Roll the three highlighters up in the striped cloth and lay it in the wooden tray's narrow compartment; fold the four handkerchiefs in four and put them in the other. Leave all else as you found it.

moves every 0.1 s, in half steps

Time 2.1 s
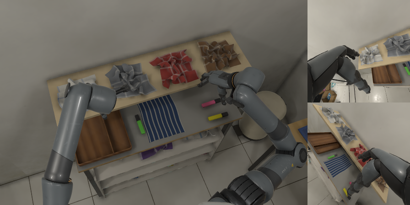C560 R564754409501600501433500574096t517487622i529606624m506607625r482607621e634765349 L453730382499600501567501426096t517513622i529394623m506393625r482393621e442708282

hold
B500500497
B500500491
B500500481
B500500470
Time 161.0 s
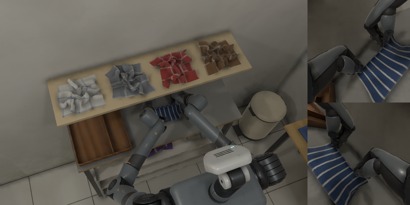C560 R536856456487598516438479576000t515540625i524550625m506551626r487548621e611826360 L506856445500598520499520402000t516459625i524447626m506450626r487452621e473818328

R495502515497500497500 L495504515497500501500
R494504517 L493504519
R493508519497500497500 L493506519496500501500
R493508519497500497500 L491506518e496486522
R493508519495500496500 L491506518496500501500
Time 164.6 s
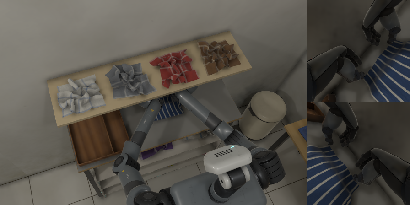C560 R530859473496600504436495577026t517526624i525568625m506568625r486568621e600815380 L499859462500600504499504400026t517475623i525433624m506432624r486432621e479805349

R501500496t500498500i500502500m500501500r500501500 L500500494503500499500
R501498492501502498500t500497500i500503500m500502500r500502500 L499498485504502499500
R501498485501504498500t500496500i500504500m500504500r500504500 L495498471506502500500
R500496481500504500500t500498500i500502500m500502500r500502500 L492496463508502501500
R499496478498504499500t500495500i500505500m500505500r500505500 L487498457509502499500
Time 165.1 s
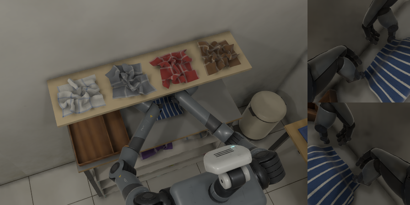C560 R531858470497600504438495578033t516522624i526571625m506571625r485571621e601816378 L498858457500600509498509400026t517475623i525433624m506432624r486432621e474809342

R497498478498506499500t500498500i500502500m500502500r500502500 L485496452511502500500
R495500477498506499500t500494500i501506500m500506500r499506500 L482494449511502500500
R493498476501506498500t500498500i500501500m500502500r500502500 L479494446509502499500
R495498477501508498500t500493500i501506500m500507500r499507500e505510487 L478494443509502499500
R495498477498508499500t500498500i500501500m500501500r500502500e509506493 L480494444511504500500
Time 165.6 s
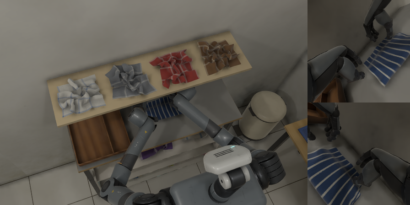C560 R529858464498600504443496582043t516517624i526577625m506577625r485577621e602819374 L493857442501598519496519402026t517475623i525433624m506432624r486432621e466816324

R495500477498508499500t500493500i501507500m500506500r499506500e510504495 L478492448511504500500
R493500478498508499500t500498500i500502500m500501500r500501500e506504494 L478494450509502499500
R489500477498508499500t500493500i501507500m500507500r499506500e499506491 L476494447509502499500
R487500476498508499500t501498500i500501500m500502500r500501500e495506490 L473492444510502497500
R486500474498510499500t501493500i501506500m500507500r499507500e502504494 L471490439511502498500
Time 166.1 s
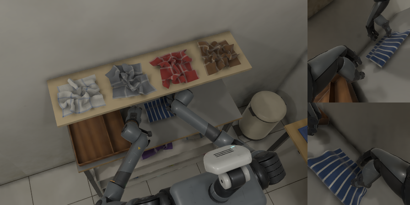C560 R527858457499600502449498586057t516510624i527584625m506584625r484583621e602821372 L487854428502596529494529404026t517475623i525433624m506432624r486432621e459817306

R486500474498510499500t500498500i500501500m500502500r500502500e506500500 L467488437511502500500
R490500475499510497500t500493500i501507500m500507500r499507500e501502498 L467488437509504499500
R487500476498510499500t500498500i500502500m500502500r500502500e494504494 L465488437509504499500
R486500478498510499500t500493500i501507500m500507500r499507500e494502494 L463488436509502499500
R490500481498508499500t500497500i500502500m500502500r500502500e498500499 L463486436509500499500
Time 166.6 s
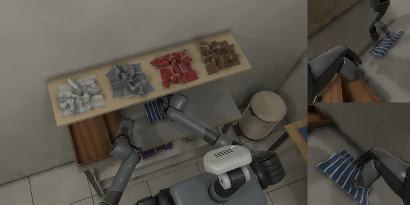C560 R524858451500600500458500591069t517504624i527589625m506590625r484590621e602821371 L478850411504592538491538408026t517475623i525433624m506432624r486432621e454812284

R493500485498508499500t500492500i501507500m500507500r499507500e503498503 L463486438509500499500
R496500488500506500500t500497500i500503500m500503500r500503500e505498504 L462486440507500498500
R495500490500506500500t500493500i501507500m500507500r499507500e502500501 L459484441506500500500
R497502490t500497500i500503500m500503500r500503500 L456484438506500500500
R497502490500504500500t500495500i500505500m500505500r500505500 L454484437504500499500
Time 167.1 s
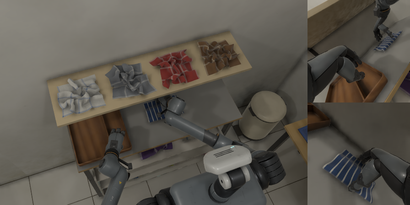C560 R522858447500600500464500593086t517495624i528598625m506598625r483598621e603821371 L467846394504589545491545411026t517475623i525433624m506432624r486432621e452801264

R498502493500504500500i500503500m500504500r500504500 L452482437504500499500
R498502493500504500500t500497500i500503500r500504500 L452482438504500499500
R498504493500504500500t500497499i500503499m500503499r500503500 L451482440504498499500
R498504495500504500500m500503499r500503500 L452480443504498499500
R499504496t501497499i500503499m500504499r500503500e504496506 L450478442504500499500
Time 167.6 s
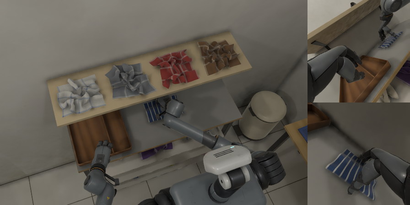C560 R522859445500600500467500595096t516490623i529602624m506603624r482603621e602822369 L454840377505587548492549413026t517475623i525433624m506432624r486432621e452785249

R501504498500502500500m500503500e508496507 L449478441
R500502500 L450480444502498501500
R501502498t500499500r500501500 L460484458502498501500
R501502498 L470488470
L484494484
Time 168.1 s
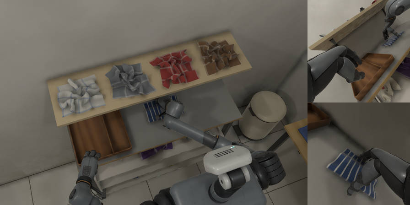C560 R522860445500600500468500595096t517488622i529605624m506606624r482606621e603822370 L443835364505587550492550414026t517475623i525433624m506432624r486432621e453770242

hold
hold
hold
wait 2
R500498500e499506502 L500498500e501504498
Re499514504 Le501506498
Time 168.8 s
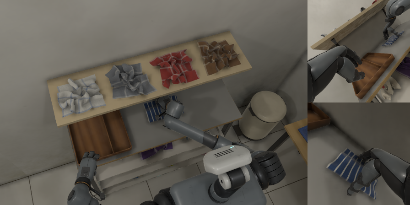C560 R522860445500600500468500595096t517488622i529605624m506606624r482606621e603822370 L442835364505587550492550414026t517475623i525433624m506432624r486432621e453770241

Re498522506 Le499506497
Re497528508 Le499506496
Re497530508 L500498500e499508496
Re497532508 L498498499e501508496
Re497532509 Le501508496
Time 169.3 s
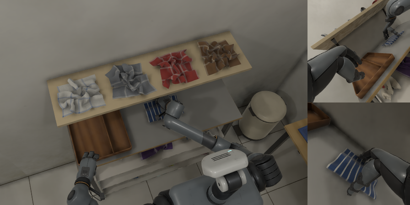C560 R522860445500600500468500595096t517488622i529605624m506606624r482606621e603830372 L442835364505587550492550414026t517475623i525433624m506432624r486432621e453771240

Re497530509 Le501508496
Re495526509 Le503514497
R499500502e495522507 Le506522494
R500502500e496516505 L500500500e506522496
Re499510504 L500502500
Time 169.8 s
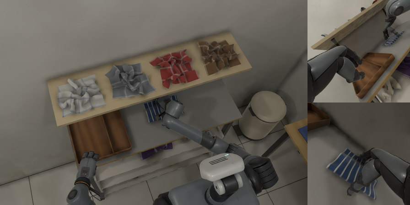C560 R521860445500600500468500595096t517488622i529605624m506606624r482606621e602837373 L442835364505587550492550414026t517475623i525433624m506432624r486432621e454776239

hold
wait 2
R500500500
hold
R500502500
R500504500500502500500
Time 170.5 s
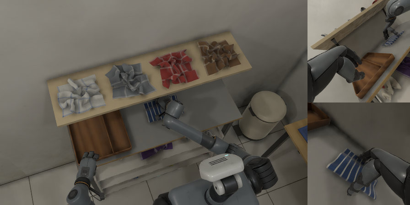C560 R522860445500600500468500595096t517488622i529605624m506606624r482606621e602837374 L442835364505587550492550414026t517475623i525433624m506432624r486432621e454776239

R499508502
R499514502500502500500
R499516502500504500500
R500516500
R500514500500502500500
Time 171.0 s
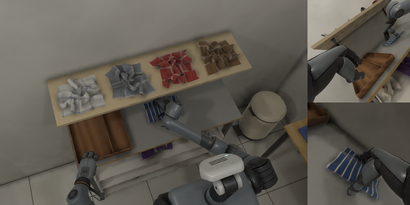C560 R521864445500600500471500596096t517488622i529605624m506606624r482606621e601838373 L442835364505587550492550414026t517475623i525433624m506432624r486432621e454776239

R500512500500502500500
R499508502
hold
R500500500
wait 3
R500502500
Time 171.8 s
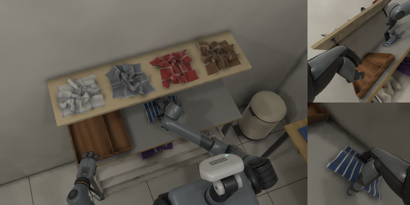C560 R521866445500600500472500596096t517488622i529605624m506606624r482606621e601838373 L442835364505587550492550414026t517475623i525433624m506432624r486432621e454776239

hold
R500502500
hold
R500502500
hold
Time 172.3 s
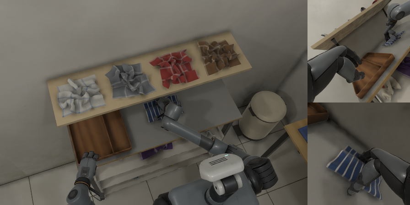C560 R521866446500600500472500596096t517488622i529605624m506606624r482606621e601838372 L442835364505587550492550414026t517475623i525433624m506432624r486432621e454776239

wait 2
Rt500502500i500496501m500499500r500496500
Rt500503501m500497500r500498500
R501500498t500504501i500495501m500498500r501493500
Rt500507502i500495501m500497500r501493500
R503500499502500501500t500503500i500498500m500496500r500497500
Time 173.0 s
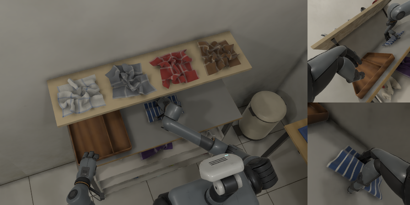C560 R521866445500600500472500596092t517493624i528599625m506604624r483599621e601838372 L442835364505587550492550414026t517475623i525433624m506432624r486432621e454776239

Rt500504501i500498500m500497500r500496500
Rt500501499m500498500r500500499
Rt499504500i500497500m500494501r500497500
Rt499503500i500499500m500498500r500497500
Rm500498500r500498500
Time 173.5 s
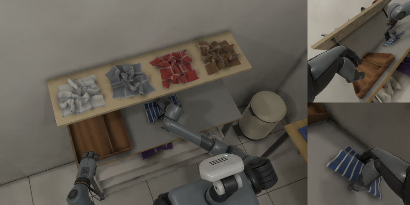C560 R522866445500600501472499596082t517498624i528596625m506598625r483595621e602838372 L442835364505587550492550414026t517475623i525433624m506432624r486432621e454776239

R501500498t500503500i500497500m500495500r500498500
Ri500499500m500499500r500498500
Rt500506500i500498500m500499500r500497500
Rt500502500i500498500m500496500r500496500
R501500498502500501500t500504500i500497500r500496500
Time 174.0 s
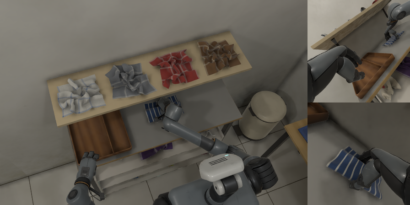C560 R522866445500600501472499596074t517503624i528593625m506594625r483591621e602838372 L442835364505587550492550414026t517475623i525433624m506432624r486432621e454776239

Rt500503500i500497500m500495500r500495500
Ri500497500m500495500
Rt500503500i500497500m500495500r500495500
Rt500503500i500497500m500495500
Rt500504500i500497500m500495500
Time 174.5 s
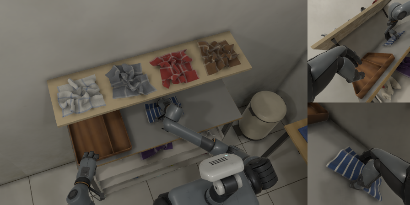C560 R522866445500600502472498596068t517504624i527589625m506588625r484587621e602839372 L442835364505587550492550414026t517475623i525433624m506432624r486432621e454776239

Ri500496500
Rt499500500
Ri500496500
Rt500501500
Rt500506501i500499500m500499500r500497500
Rt501510501i500498500m500499500
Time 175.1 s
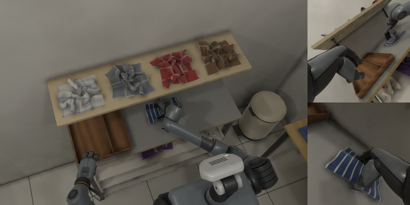C560 R522866445500600502472498596068t516502624i527587625m506586625r484585621e602839372 L442835364505587550492550414026t517475623i525433624m506432624r486432621e454776239

hold
hold
R500498500
R500492500
R500488500
R501488498
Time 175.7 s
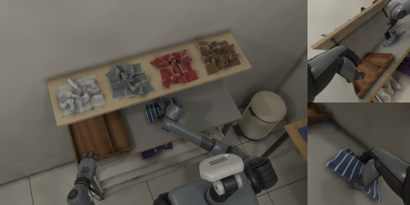C560 R522865445500600501472498596068t517503624i527587625m506587625r484585621e602838372 L442835364505587550492550414026t517475623i525433624m506432624r486432621e454776239

R501488498500498500500
R499488497
R498486499502498501500
R498486499502496501500t500508500
R501488498
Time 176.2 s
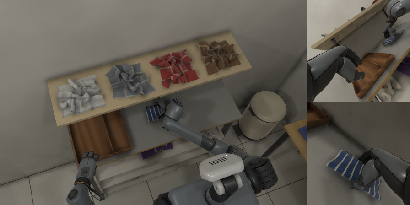C560 R521862444499600502470498595068t517503624i527587625m506587625r484585621e602838372 L442835364505587550492550414026t517475623i525433624m506432624r486432621e454776239

R501490498500496500500
R499490496500492500500
R498490493500490500500
R499492491500490500500
R501492492500490500500
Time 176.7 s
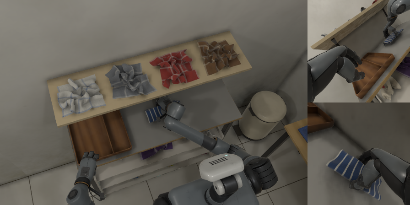C560 R521859443499600502463498593068t517503624i527587625m506587625r484585621e604838373 L442835364505587550492550414026t517475623i525433624m506432624r486432621e454776239

R500494489500488500500
R500496489500486500500
R500496489500486500500
R500496489500488500500
R500498489502488501500
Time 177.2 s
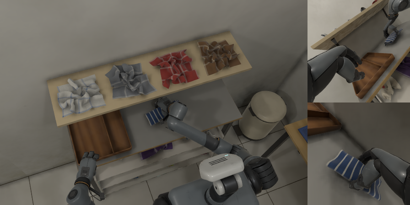C560 R521858440499600502452497588068t517503624i527587625m506587625r484585621e606838372 L442835364505587550492550414026t517475623i525433624m506432624r486432621e454776239

R498498489501486503500
R498498489499486502500
R498496489500486500500
R497496490500484500500
R497498490500482500500
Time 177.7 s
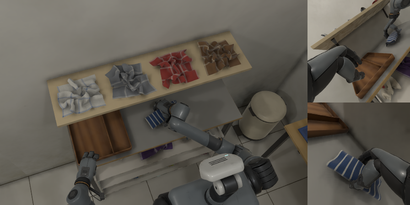C560 R520858437498600503440497580068t517503624i527587625m506587625r484585621e609838372 L442835364505587550492550414026t517475623i525433624m506432624r486432621e454776239

R497496490500482500500
R495498490500482500500
R494498492500480500500
R493500491500478500500
R492498493499478502500
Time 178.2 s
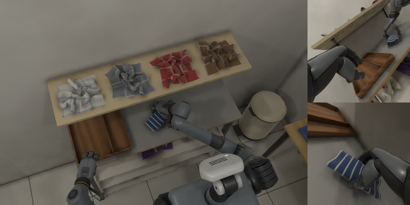C560 R519857434498600502426497567068t517503624i527587625m506587625r484585621e612837374 L442835364505587550492550414026t517475623i525433624m506432624r486432621e454776239

R492498493499480502500
R491500495500480500500
R489500494500478500500
R492500493500478500500
R492498493500480500500
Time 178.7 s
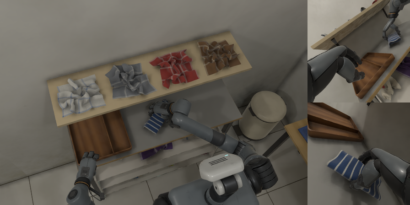C560 R516857433497600502414497551068t517503624i527587625m506587625r484585621e613835377 L442835364505587550492550414026t517475623i525433624m506432624r486432621e454776239

R491498495499480502500
R491500495499480502500
R491500495500480500500
R489498494500480500500
R489498494500482500500
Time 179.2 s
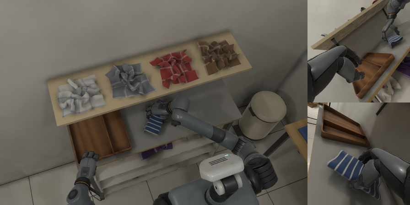C560 R513857431496600501406496533068t517503624i527587625m506587625r484585621e613832380 L442835364505587550492550414026t517475623i525433624m506432624r486432621e454776239

R491500495500484500500
R491500495500484500500
R489500494500482500500
R489500494500484500500
R491498497499484502500
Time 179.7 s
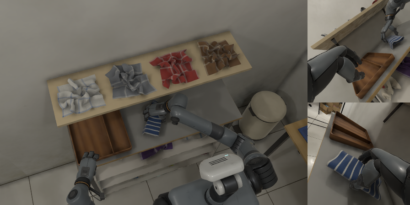C560 R511857430497600501402497518068t517503624i527588625m506587625r484585621e611830383 L442835364505587550492550414026t517475623i525433624m506432624r486432621e454776239

R491498495499484502500
R491498497500486500500
R489500496500486500500
R489500494500486500500
R489500494500488500500
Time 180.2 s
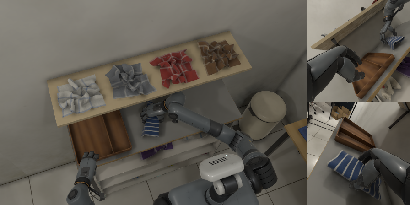C560 R508857428496600500400496504068t517503624i527588625m506587625r484585621e609828386 L442835364505587550492550414026t517475623i525433624m506432624r486432621e454776239

R489498496500490500500
R491498497500490500500
R491500497500488500500
R491500497500488500500
R489498496500490500500
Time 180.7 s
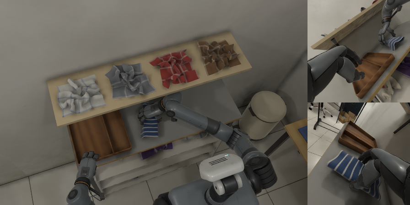C560 R505857427496600499400496493068t517503624i527588625m506587625r484585621e605826388 L442835364505587550492550414026t517475623i525433624m506432624r486432621e454776239

R489498496502492501500
R489498496502492501500
R491500497500490500500
R490500499500490500500
R488500498500492500500
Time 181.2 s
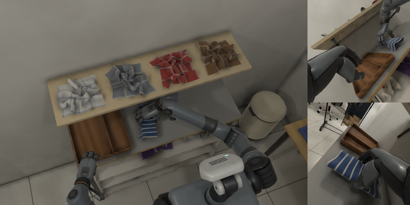C560 R502857426496600500401496484068t517503624i527588625m506587625r484585621e602824389 L442835364505587550492550414026t517475623i525433624m506432624r486432621e454776239

R488500498501492498500
R490498499501492498500
R490498499500492500500
R490498499500492500500
R490500499500494500500
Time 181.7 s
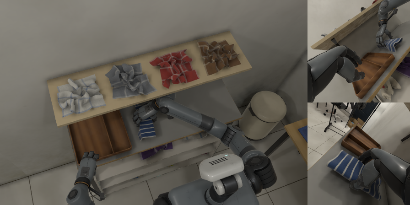C560 R499857426497600500403497476068t517503624i527588625m506587625r484585621e598822391 L442835364505587550492550414026t517475623i525433624m506432624r486432621e454776239

R488500498500494500500
R489498496500494500500
R489498496500496500500
R490500499500496500500
R490500499500496500500
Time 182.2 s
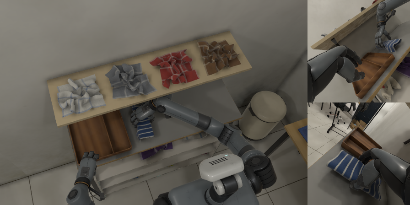C560 R496857425497600499404497472068t517503624i527588625m506587625r484585621e595821391 L442835364505587550492550414026t517475623i525433624m506432624r486432621e454776239

R488500498501496498500
R489498496501496498500
R489498496
R491500497
R491500497
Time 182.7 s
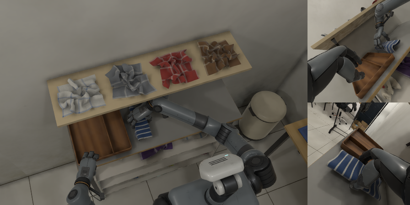C560 R493857425498600499405498469068t517503624i527588625m506587625r484585621e592819392 L442835364505587550492550414026t517475623i525433624m506432624r486432621e454776239

R491500497
R489498496
R489498496500498500500
R489498496
R491500497
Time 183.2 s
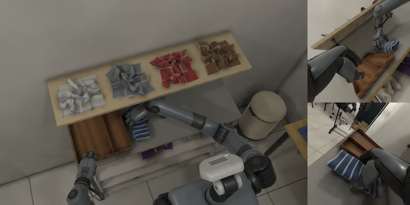C560 R490857424499600499405498468068t517503624i527588625m506587625r484585621e589819392 L442835364505587550492550414026t517475623i525433624m506432624r486432621e454776239

R491500497
R489498496
R489498496
R489500496
R491500497e494492504
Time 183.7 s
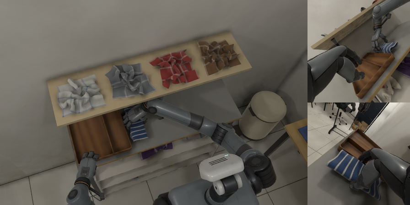C560 R486857423498600499405498469068t517503624i527588625m506587625r484585621e586818391 L442835364505587550492550414026t517475623i525433624m506432624r486432621e454776239

R491500497e495488507
R491500497e495490507
R489498496e494492504
R491500497501500498500e494492504
R491500497e494490504
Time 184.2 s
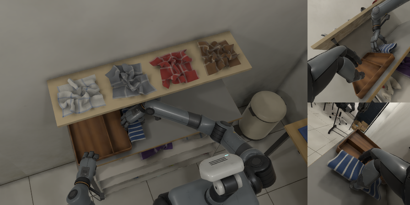C560 R484857422499600499405499469068t517503624i527588625m506587625r484585621e585815393 L442835364505587550492550414026t517475623i525433624m506432624r486432621e454776239

R489498496e495492502
R489498496
R491500497
R491500497
R487498495
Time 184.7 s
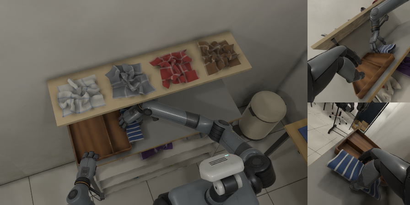C560 R481857421499600499405499469068t517502624i527587625m506586625r484585621e583814393 L442835364505587550492550414026t517475623i525433624m506432624r486432621e454776239

R487498495r500497500
R487498493
R489500496
R489500496
R489500494
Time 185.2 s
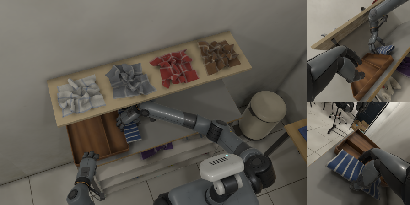C560 R478857420499600499405499469068t517502623i527587625m506586625r484584621e580813392 L442835364505587550492550414026t517475623i525433624m506432624r486432621e454776239

R487498495
R487498495
R489500496
R489500496
R489500496m500498499
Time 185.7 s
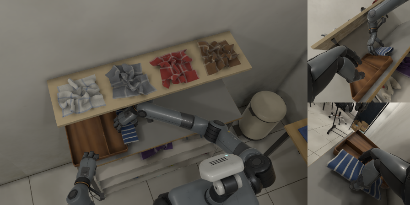C560 R475857419499600499405499469068t517502623i527587625m506587625r484584621e577812392 L442835364505587550492550414026t517475623i525433624m506432624r486432621e454776239

R491500497
R496500499503500499500
Rm500498500
R502500501500500500500
hold
